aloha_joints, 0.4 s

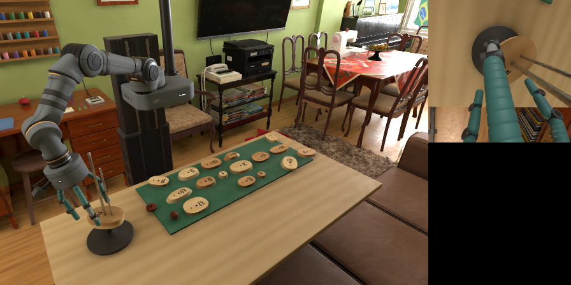R joints 33 26 63 74 1 59 127, 472 -413 909, 14 20 -97, 53 81 25, 102. Torso joints 864. Base. Camera 1218 -492 1526, -70 52 -49, 59 80 -1
[0.570, 0.450, 1.094, 1.295, 0.021, 1.026, 2.216, 0.79, 0.864, 0.000, 0.000, 0.000]

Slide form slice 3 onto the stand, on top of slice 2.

[0.680, 0.494, 1.003, 1.396, -0.030, 1.050, 1.834, 0.79, 0.864, 0.000, 0.000, 0.000]
